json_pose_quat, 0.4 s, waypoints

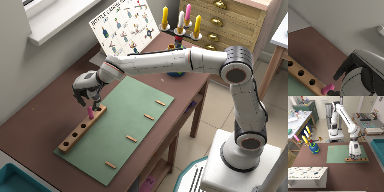R 717 117 898, 0 1 -100, 100 -9 -1, 18, tips 21 39 176, 22 95 178, 9 61 105, -14 57 94, -30 56 84. Camera 187 834 1934, 24 -62 -75, -93 -37 1
{"arm": {"position": [0.717, 0.117, 0.898], "rotation": [0.004, -0.739, -0.674, -0.001], "gripper": 0.018, "thumb": [0.021, 0.039, 0.176], "index": [0.022, 0.095, 0.178], "middle": [0.009, 0.061, 0.105], "ring": [-0.014, 0.057, 0.094], "little": [-0.030, 0.056, 0.084]}}

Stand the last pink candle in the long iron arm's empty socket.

{"arm": {"position": [0.717, 0.115, 0.858], "gripper": 0.017, "index": [0.022, 0.094, 0.178]}}
